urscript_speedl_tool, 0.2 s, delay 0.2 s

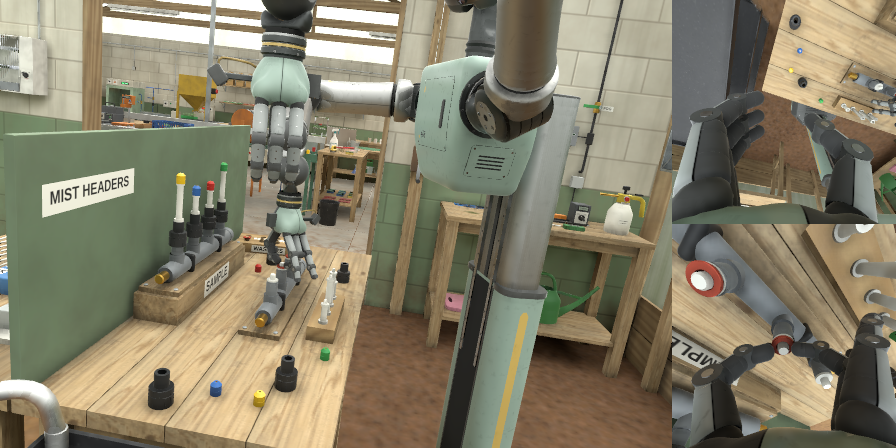R -85 377 1126, 0 100 -6, 70 -4 -71, 17, tips 0 -20 129, 23 89 140, 0 15 131, -23 83 143. L -78 87 688, 1 100 0, -14 0 99, 47, tips 0 33 144, 23 -31 147, 0 -31 147, -23 -31 147. Base. Camera 483, 3 22 97, 99 -12 0

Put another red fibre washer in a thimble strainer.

speedl(in_tool([-0.005, 0.000, -0.004, 0.00, 0.00, 0.03]), a=5) # right
rq_move(213) # right
set_thumb([0.000, -0.006, 0.000]) # right
set_index([0.000, -0.005, -0.002]) # right
set_middle([0.000, 0.006, 0.000]) # right
set_ring([0.000, 0.000, 0.000]) # right
speedl(in_tool([0.000, 0.000, 0.000, 0.00, 0.00, 0.00]), a=5) # left
rq_move(160) # left
set_thumb([0.000, 0.000, 0.000]) # left
set_index([0.000, 0.000, 0.000]) # left
set_middle([0.000, 0.000, 0.000]) # left
set_ring([0.000, 0.000, 0.000]) # left
set_base([0.000, 0.000, 0.00])
